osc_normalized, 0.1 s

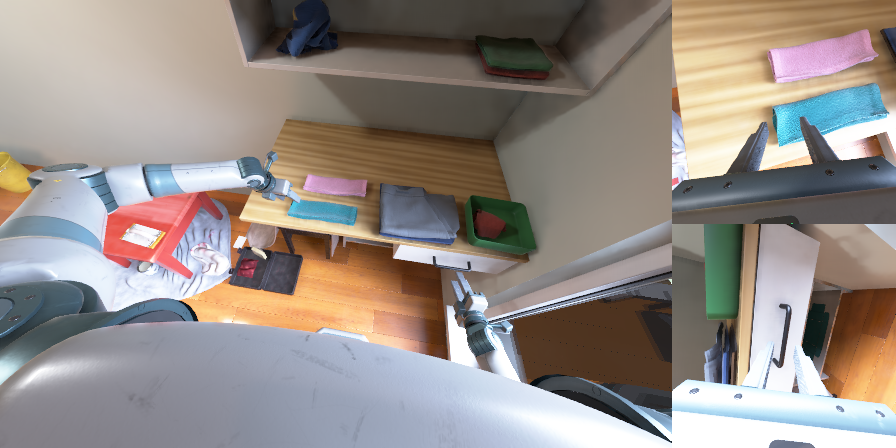R 469 -396 742, 89 0 -46, -46 0 -89, 36. L 634 287 886, 39 -18 -90, -12 -98 14, 56. Base. Head 10 58. Camera 121 12 1582, 52 9 -85, 17 -98 0

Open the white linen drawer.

[0.019, -0.001, -0.011, 0.000, 0.000, 0.000, 0.44, 0.000, 0.000, 0.000, 0.000, 0.000, 0.000, 0.12, 0.000, 0.000, 0.000, 0.000, 0.000]
